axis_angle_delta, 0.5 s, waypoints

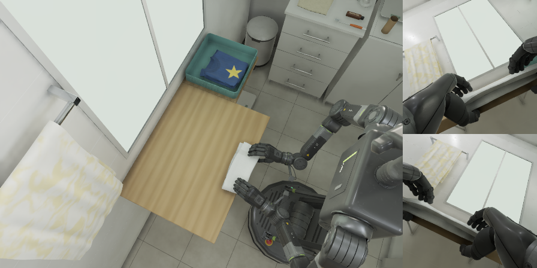R 373 -74 7, 80 32 -50, 53 2 85, 49, tips 15 15 125, 21 79 126, 4 79 126, -13 79 122, -27 83 109. L 366 75 14, 82 -26 -51, -53 -2 -85, 48, tips 15 -16 124, 21 -78 125, 4 -81 125, -13 -78 121, -27 -80 109. Base. Camera 329 426 1405, 22 -33 -92, -88 -47 -4

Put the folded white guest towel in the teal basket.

right position: -0.3 0.0 -0.3; gripper: 3.3; thumb: 0.0 0.7 0.0; index: 0.0 -1.0 -0.1; middle: 0.0 -0.8 -0.1; ring: 0.0 -0.8 0.0; little: 0.0 -0.9 0.0
left position: -0.4 0.0 0.0; gripper: 3.5; thumb: 0.0 -0.6 0.0; index: 0.0 0.8 0.0; middle: 0.0 0.8 0.0; ring: 0.0 0.8 0.0; little: 0.0 0.7 0.0
